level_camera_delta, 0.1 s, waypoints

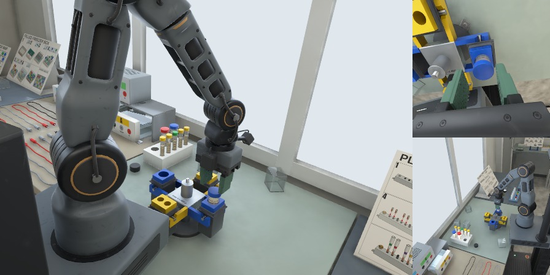R 61 413 618, 0 100 1, 80 0 -61, 44. Base. Camera 591, 4 43 90, 100 -9 0

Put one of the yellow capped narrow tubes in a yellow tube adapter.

R472495623499499501489 B501500500
